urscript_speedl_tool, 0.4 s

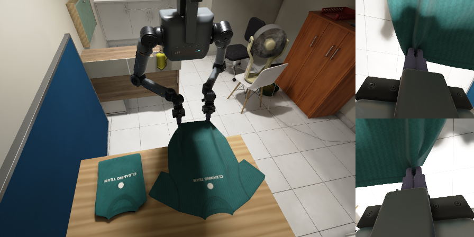R 19 1027 868, 5 97 -23, -98 0 -20, 6. L 252 1027 913, 5 97 -23, -98 0 -19, 5. Base. Camera 1838, 1 75 67, 100 -1 0

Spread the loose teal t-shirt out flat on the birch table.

speedl(in_tool([-0.043, -0.012, -0.011, -0.01, 0.05, 0.00]), a=5) # right
rq_move(235) # right
speedl(in_tool([-0.043, -0.016, -0.011, -0.01, 0.06, 0.00]), a=5) # left
rq_move(249) # left
set_base([0.000, 0.000, 0.000])
